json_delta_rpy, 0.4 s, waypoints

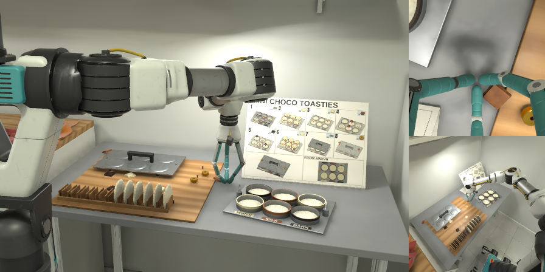R 633 -423 774, 0 0 -100, 41 91 0, 6, tips 0 -9 199, 8 5 200, -8 5 200. Base. Camera -795 -474 1421, 94 9 -32, 10 -100 1

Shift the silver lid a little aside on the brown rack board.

{"arm": {"position": {"x": -0.7, "y": 7.0, "z": -0.4}, "rotation": {"roll": 0.1, "pitch": 0.2, "yaw": -12.5}, "grip": 0.04, "thumb": {"thumb_x": 0.0, "thumb_y": 0.1, "thumb_z": 0.4}, "index": {"index_x": 0.5, "index_y": 0.6, "index_z": -0.1}, "middle": {"middle_x": 0.0, "middle_y": 0.2, "middle_z": 0.2}}}
